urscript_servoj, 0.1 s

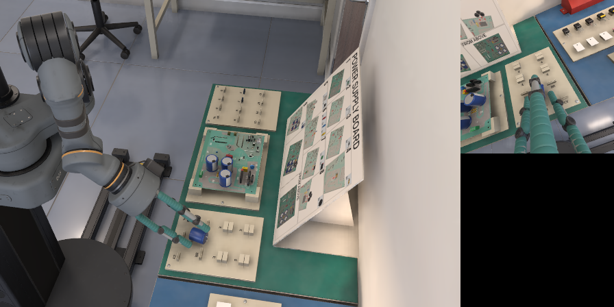R joints -54 114 31 144 103 52 150, 482 -82 844, 73 -2 -69, 23 -94 27, 51. Torso joints 671. Base. Camera 656 -700 1775, -10 67 -73, 99 15 0
servoj([-0.9369, 1.9972, 0.5457, 2.5185, 1.8045, 0.9069, 2.6192])
rq_move(153)
set_torso([0.671])
set_base([0.000, 0.000, 0.0000])

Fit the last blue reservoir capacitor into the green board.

servoj([-0.9686, 2.0118, 0.5520, 2.4881, 1.7964, 0.8829, 2.6573])
